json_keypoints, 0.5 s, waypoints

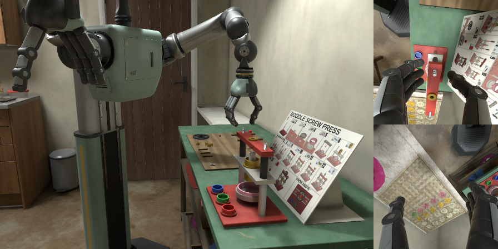R 376 -547 439, 0 0 -100, 0 100 0, 126, tips 0 -75 145, 23 74 147, 0 74 147, -23 74 147. L 529 50 265, 0 -1 -100, 79 61 -1, 48, tips 0 34 145, 23 -32 147, 0 -32 147, -23 -32 147. Base. Camera 825 -883 469, -48 85 -22, 87 49 -1
{"right": {"points": [376.3, -547.5, 558.9, 375.9, -620.3, 438.7, 375.9, -474.2, 439.1], "thumb": [0.0, -75.3, 145.1], "index": [23.0, 73.7, 146.7], "middle": [0.0, 73.7, 146.7], "ring": [-23.0, 73.7, 146.7]}, "left": {"points": [529.3, 50.9, 384.7, 556.4, 70.4, 264.5, 502.6, 28.8, 264.9], "thumb": [0.0, 33.7, 145.1], "index": [23.0, -32.0, 146.6], "middle": [0.0, -32.0, 146.9], "ring": [-23.0, -32.3, 146.9]}, "base": [0.0, 0.0, 0.000]}

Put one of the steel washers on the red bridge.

{"right": {"points": [376.3, -546.4, 559.6, 375.8, -619.3, 439.5, 375.8, -473.2, 439.6]}, "left": {"points": [529.5, 51.1, 384.9, 586.2, 93.3, 264.4, 473.2, 6.0, 265.3], "thumb": [0.0, 71.7, 146.2], "index": [23.0, -102.0, 129.8], "middle": [0.0, -73.0, 146.6], "ring": [-23.0, -101.4, 130.1]}, "base": [-0.1, 0.1, 0.000]}
